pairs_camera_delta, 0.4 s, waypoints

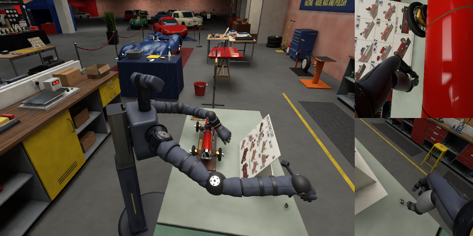R 545 355 916, -6 67 74, 97 -14 20, 19, tips 15 24 124, 15 72 126, 6 44 74, -10 40 66, -21 39 60. L 334 173 1377, 36 66 66, -50 -46 73, 0, tips 14 -39 123, 19 -50 125, 7 -44 68, -10 -41 60, -21 -41 55. Base. Camera 892, -3 -87 -49

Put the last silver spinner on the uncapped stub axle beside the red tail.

R: position x=+3 y=+58 z=+42 rotation rx=+1.2 ry=+3.1 rz=+1.3 thumb thumb_x=+0 thumb_y=+0 thumb_z=+0 index index_x=+0 index_y=-1 index_z=+0 middle middle_x=+0 middle_y=+0 middle_z=+0 ring ring_x=+0 ring_y=+0 ring_z=+0 little little_x=+0 little_y=+0 little_z=+0 | L: position x=+0 y=+0 z=+0 thumb thumb_x=+0 thumb_y=-3 thumb_z=-1 index index_x=+0 index_y=-3 index_z=+0 middle middle_x=+0 middle_y=+0 middle_z=+0 ring ring_x=+0 ring_y=+0 ring_z=+0 little little_x=+0 little_y=+0 little_z=+0 | base forward=+0 left=+0 turn_left=+0.0
